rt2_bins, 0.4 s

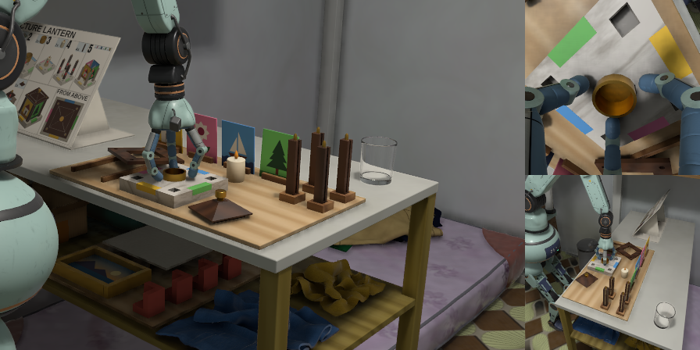R 414 12 832, 3 -8 -100, -34 94 -9, 58, tips 0 -36 146, 34 20 146, -31 18 146. Base. Camera -636 -1018 1298, 76 58 -30, 62 -78 4

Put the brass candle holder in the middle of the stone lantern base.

0 149 121 159 130 130 134 156 128 130 128 124 126 128 131 126 128 128 128 128
